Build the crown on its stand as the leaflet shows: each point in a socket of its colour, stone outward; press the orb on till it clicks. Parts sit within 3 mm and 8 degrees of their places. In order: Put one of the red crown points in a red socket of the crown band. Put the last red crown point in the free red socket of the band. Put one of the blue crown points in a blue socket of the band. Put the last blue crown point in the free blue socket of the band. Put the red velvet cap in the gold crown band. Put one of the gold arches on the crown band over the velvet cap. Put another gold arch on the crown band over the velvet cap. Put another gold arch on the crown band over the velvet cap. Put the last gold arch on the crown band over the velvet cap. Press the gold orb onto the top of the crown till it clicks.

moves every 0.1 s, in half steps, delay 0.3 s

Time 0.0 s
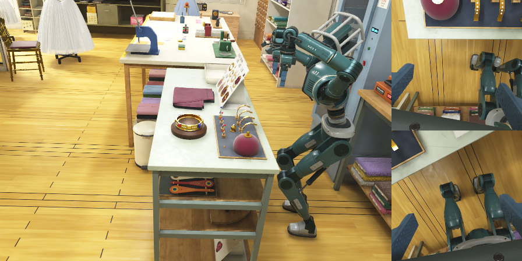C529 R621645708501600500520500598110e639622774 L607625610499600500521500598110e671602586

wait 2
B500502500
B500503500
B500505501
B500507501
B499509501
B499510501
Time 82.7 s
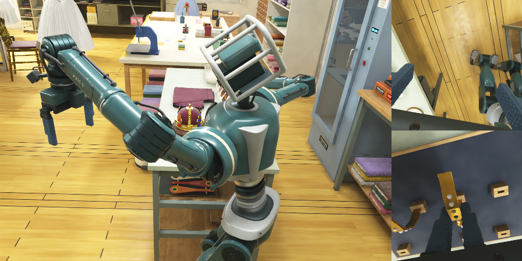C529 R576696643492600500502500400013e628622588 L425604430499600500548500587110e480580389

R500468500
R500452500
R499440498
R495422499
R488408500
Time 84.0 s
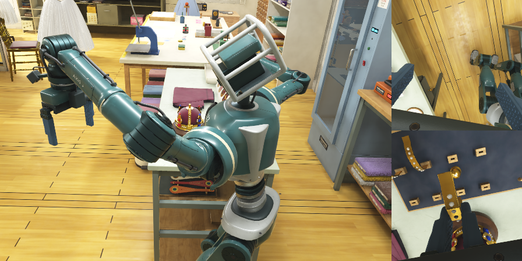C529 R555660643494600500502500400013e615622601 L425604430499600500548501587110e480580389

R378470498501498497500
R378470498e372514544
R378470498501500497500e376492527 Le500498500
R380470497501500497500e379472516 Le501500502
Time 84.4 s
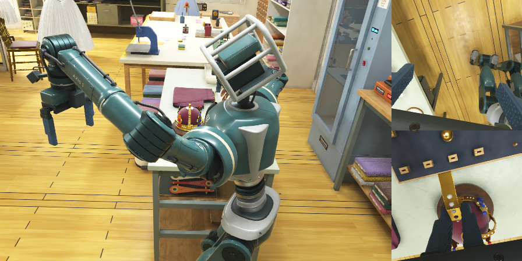C529 R533654643496600500502500400013e598627612 L425604430499600500548501587110e480580389

R381474499e382466505
R385484499501500497500e389466494
R408524499e423482492
R437568500e465506495
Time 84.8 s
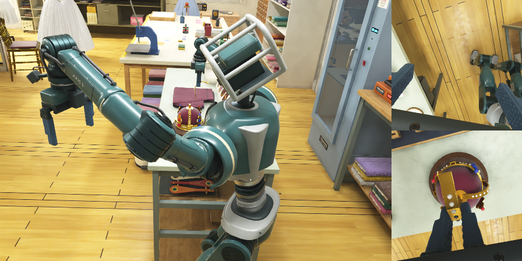C529 R503647642499600499503500400013e564624619 L425604430499600500548501587110e481579389

R466592502e491530501
R482594501e504536502
R494588501
R497578499
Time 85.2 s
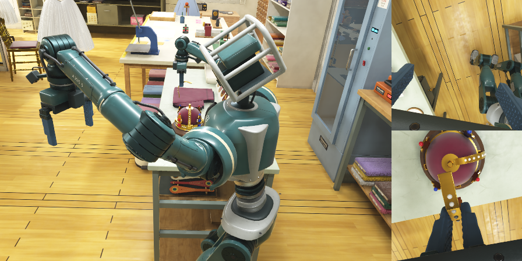C529 R487652642501600500503500400013e553622618 L425604430499600500548500587110e481579389

R500560500
R500540500
R500520500
hold
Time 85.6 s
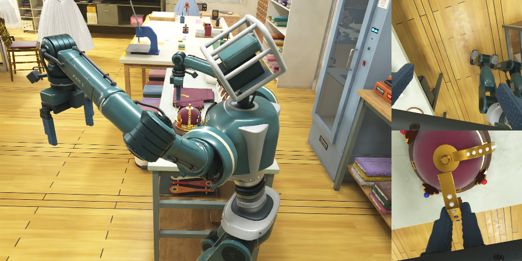C529 R484672642500600500503500400013e555630618 L425604430499600500548500587110e481579389

hold
hold
R501502502
R501506502
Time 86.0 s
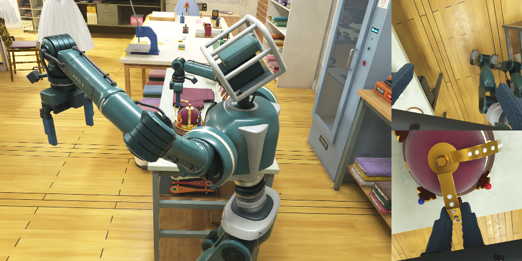C529 R484676642500600500503500400013e555631618 L425604430499600500548500587110e481579389

R501510502
R501510502
R501510502
R501510502
R499510503500498500500
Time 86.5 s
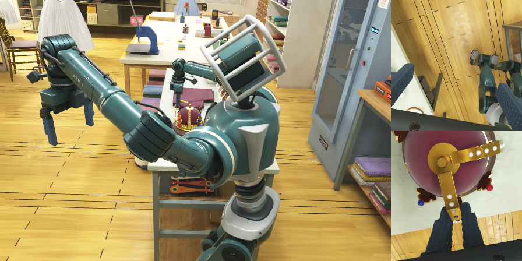C529 R484678642500600500503500400013e555632618 L425604430499600500548500587110e481579389

R501510502
R500510500
R500510500
R500510500
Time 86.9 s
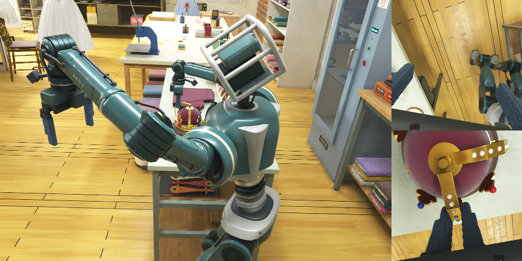C529 R484680643500600500504500400013e555633618 L425604430499600500548500587110e481579389

R500510500
R500510500
R500510500
R500510500
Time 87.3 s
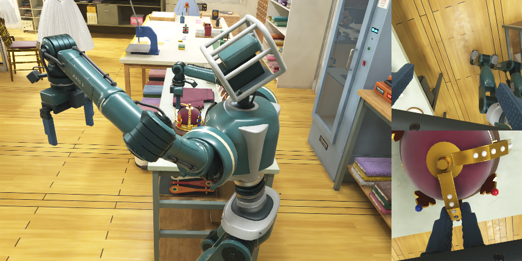C529 R484682643500600500504500400013e555633618 L425604430499600500548500587110e481579389

R500510500
R500508500
hold
hold
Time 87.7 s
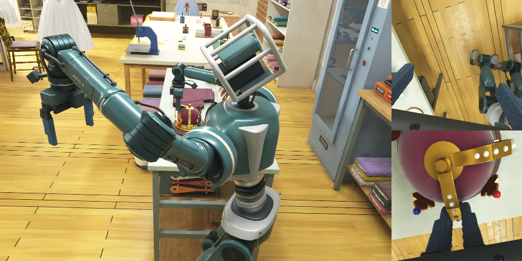C529 R484684643500600500504500400013e555634618 L425604430499600500548500587110e481579389

R500500500500500500521
hold
hold
hold
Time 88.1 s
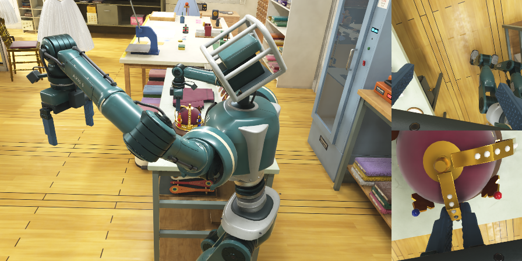C529 R484685643500600500504500400017e555635618 L425604430499600500548500587110e481579389

R500498500
R500484500
R500466500
R500448500
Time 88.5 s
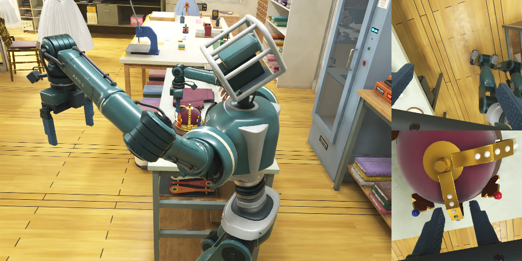C529 R484685643500600500504500400034e555635618 L425604430499600500548500587110e481579389

R505438501
R534442506
R567456514501500502500e561480508
R594476521e589484505
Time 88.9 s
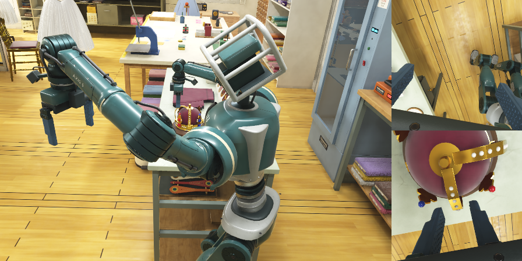C529 R485675643500600500504500400034e555631618 L425604430499600500548500587110e481579389

R609492523499502503500
R615504525
R618508525499500503500
R620510526
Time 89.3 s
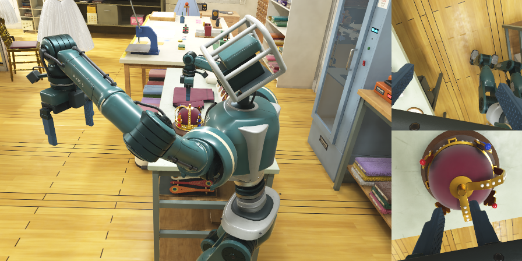C529 R503669647498600501503501400034e572629619 L425604430499600500548500587110e481579389

R622512525499500503500
R620514526499500503500
R620516526499500503500
R615518525499500503500
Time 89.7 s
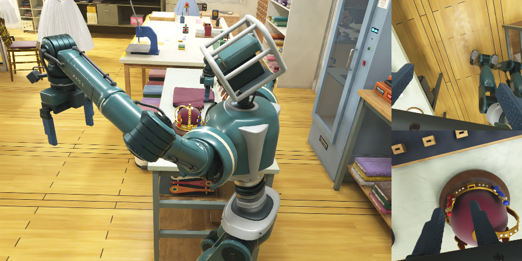C529 R529671652496600500503501400034e595628614 L425604430499600500548500587110e481579389

R610520525
R608522524499502503500
R601524521e545498466
R588530519
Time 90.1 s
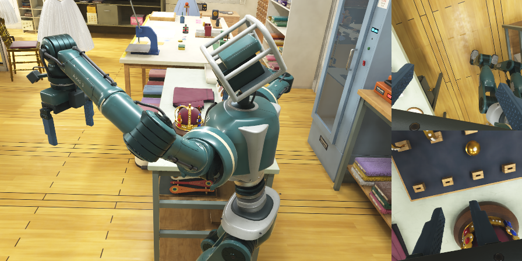C529 R551674657494600500503500400034e608626607 L425604430499600500548500587110e481579389

R570536516501500502500
R544536511
R521530504500500500500
R505518501
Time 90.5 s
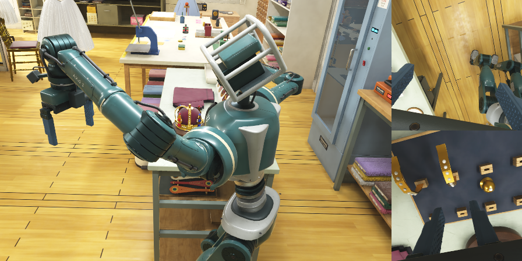C529 R573681661492600500502500400034e619625598 L425604430499600500548500587110e481579389

hold
hold
hold
R497510499
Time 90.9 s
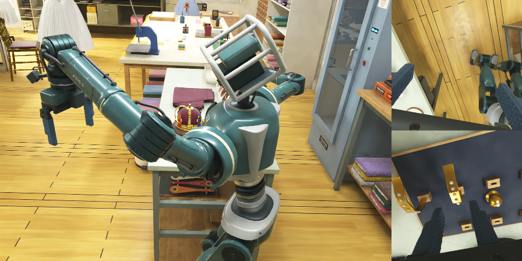C529 R576685662492600500502500400034e619625598 L425604430499600500548500587110e481579389

R496524498
R499536498
R500542500
R500538500
R500528500
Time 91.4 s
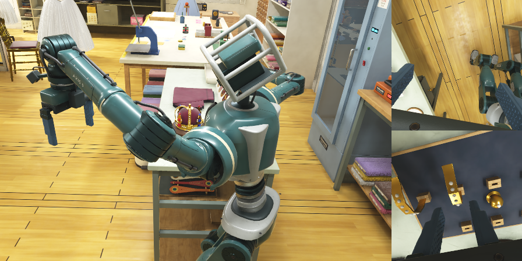C529 R575689662492600500502500400034e619625598 L425604430499600500548500587110e481579389

R500514500
hold
hold
hold
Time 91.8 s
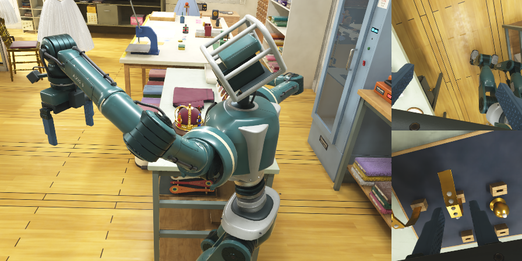C529 R576696662492600500502500400034e618625599 L425604430499600500548500587110e481579389

R500500500500500500466
hold
hold
hold
hold
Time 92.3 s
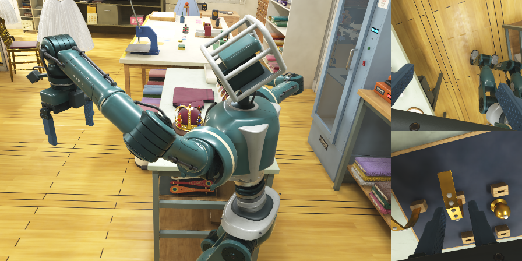C529 R575696662492600500502500400026e618625599 L425604430499600500548500587110e481579389

hold
R500492500
R500478500
R499462498500496500500
R493452497500488500500
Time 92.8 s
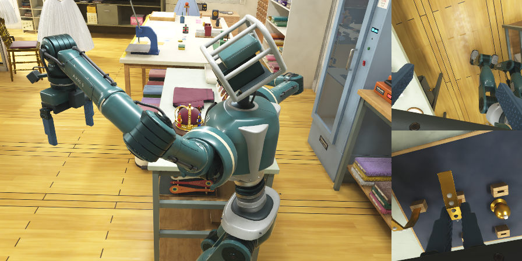C529 R575696662492600500502500400013e618625599 L425604430499600500548500587110e481579389

R480452493499472498500
R465458488499448498500
R454466486501432497500
R453472484501426497500e479510520
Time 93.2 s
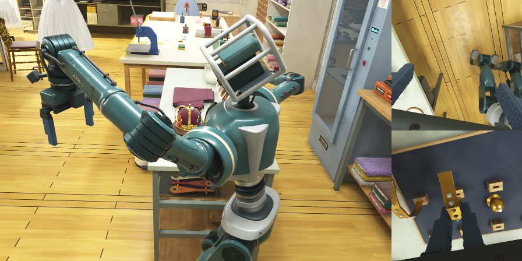C529 R575689662492600500506500400013e619624598 L425604430499600500548500587110e481579389

R450478483501424497500
R451482485501424497500
R450484483502424499500
R450484483502424499500
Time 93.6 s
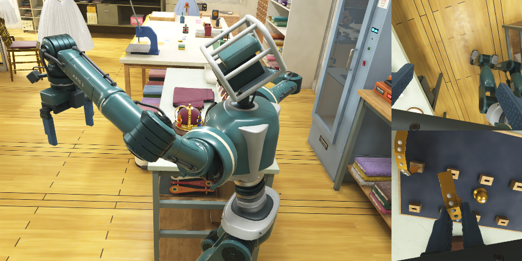C529 R565680658495600496556500417013e614626602 L425604430499600500548500587110e481579389

R453486484502424499500
R451488485502424499500
R449488484502424499500
R451488485502426499500
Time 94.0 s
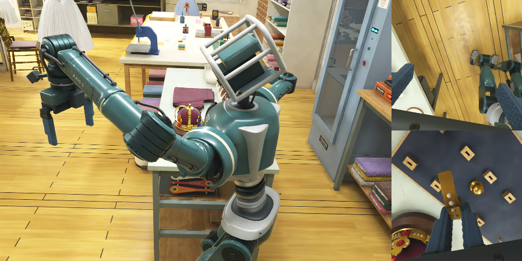C529 R554677655498600496591500459013e609626606 L425604430499600500548500587110e481579389

R451488485502424499500
R450486486501422502500
R450488486501424502500
R450488486503424501500
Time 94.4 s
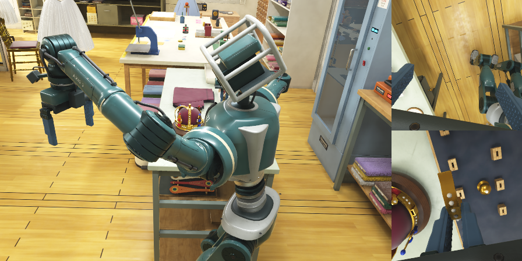C529 R544674652501600497599499515013e603627610 L425604430499600500548501587110e481579389

R449490484503424501500
R449492484501424502500
R451496485501424502500
R450498486501424502500e469500514
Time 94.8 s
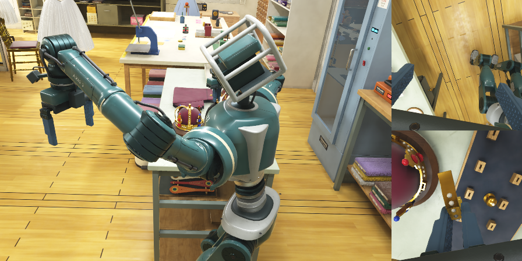C529 R533672648502600499575500566013e596628613 L425604430499600500548501587110e481579389

R451504485501428502500e468500512
R455512487501434502500e471502510
R468520489501450502500e481504507
R483524494501472502500e490502503
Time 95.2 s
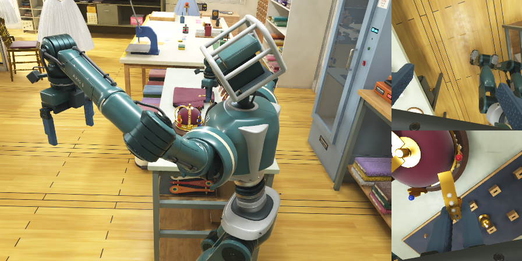C529 R522671645501600500528500596013e589629616 L425604430499600500548501587110e481579389

R495522499500490500500
hold
hold
hold
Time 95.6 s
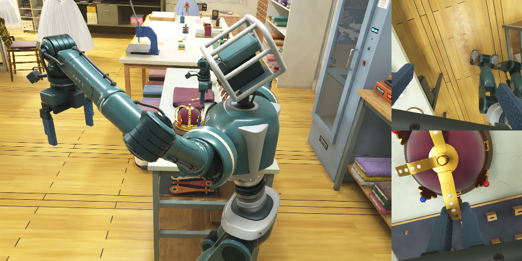C529 R516674643500600501498499600013e586629616 L425604430499600500548500587110e481579389

R500502500
R502506499
R502510499
R502510499
R502512499
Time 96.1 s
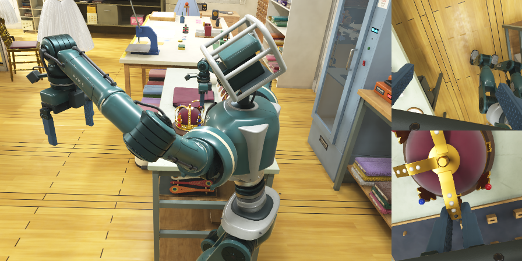C529 R516676643500600500498500600013e586629616 L425604430499600500548500587110e481579389

R502512499
R502510499
R500510500
R500510500
